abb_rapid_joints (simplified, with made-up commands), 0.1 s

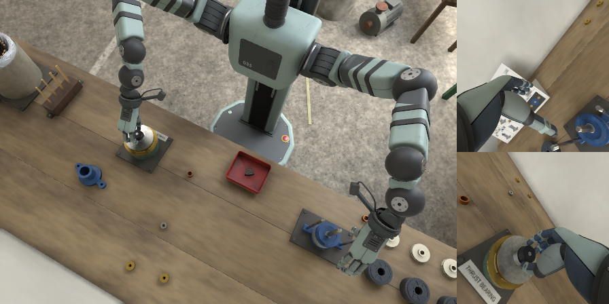R joints 146 45 35 114 42 -1 -36, 519 -242 112, 0 1 -100, 99 16 0, 28, tips 9 20 103, 22 65 106, 1 57 104, -8 34 51. L joints 152 43 24 68 50 -33 -64, 566 447 245, -1 1 -100, -100 0 1, 81, tips 13 10 103, 18 -89 104, 3 -89 105, -11 -90 102. Torso joints 657. Base. Camera 766 197 994, -35 -16 -92, -47 88 3
T_ROB_R: MoveAbsJ [146.4,45.1,35.0,114.2,42.2,-0.6,-36.2], v10, fine, tool0;
T_ROB_R: g_MoveTo 28.4;
T_ROB_R: Set_thumb [8.6,20.0,103.3];
T_ROB_R: Set_index [22.1,64.7,105.8];
T_ROB_R: Set_middle [1.2,57.1,104.1];
T_ROB_R: Set_ring [-8.2,33.7,50.7];
T_ROB_L: MoveAbsJ [152.3,43.2,24.0,68.1,50.1,-33.3,-64.0], v10, fine, tool0;
T_ROB_L: g_MoveTo 80.6;
T_ROB_L: Set_thumb [12.6,10.3,103.3];
T_ROB_L: Set_index [17.8,-89.0,104.3];
T_ROB_L: Set_middle [3.4,-89.5,105.3];
T_ROB_L: Set_ring [-10.6,-90.1,102.1];
Set_torso [656.7];
Set_base [0.0,0.0,0.0];

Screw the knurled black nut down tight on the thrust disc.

T_ROB_R: MoveAbsJ [144.9,49.6,32.2,106.2,31.1,-18.6,-68.3], v400, fine, tool0;
T_ROB_R: g_MoveTo 42.6;
T_ROB_R: Set_thumb [14.6,11.0,104.3];
T_ROB_R: Set_index [20.1,65.7,105.8];
T_ROB_R: Set_middle [5.2,67.1,105.1];
T_ROB_R: Set_ring [-8.2,33.7,54.3];
T_ROB_L: MoveAbsJ [152.2,43.2,24.0,68.1,50.1,-33.3,-64.0], v10, fine, tool0;
